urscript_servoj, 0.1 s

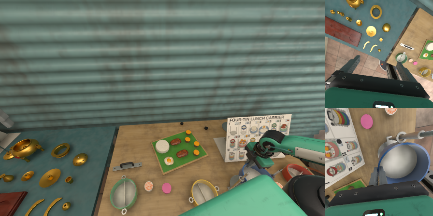R joints 81 111 -116 125 -108 59 123, 253 -550 158, 0 1 -100, -97 26 0, 4. L joints -27 131 26 100 125 -77 25, 548 403 501, 0 0 -100, 0 -100 0, 110. Torso joints 787. Base. Head -20 40. Camera 133 -30 787, 72 -26 -65, -34 -94 0
servoj([1.4071, 1.9394, -2.0266, 2.1746, -1.8912, 1.0362, 2.1427]) # right
rq_move(245) # right
servoj([-0.4749, 2.2936, 0.4565, 1.7462, 2.1810, -1.3512, 0.4432]) # left
rq_move(0) # left
set_torso([0.787])
set_base([0.000, 0.000, 0.0000])
set_head([-0.3485, 0.6995])

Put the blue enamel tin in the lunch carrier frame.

servoj([1.3853, 1.8404, -2.1570, 2.0956, -1.9640, 0.8925, 2.2113]) # right
rq_move(255) # right
set_base([0.000, 0.000, 0.0001])
set_head([-0.3469, 0.7001])
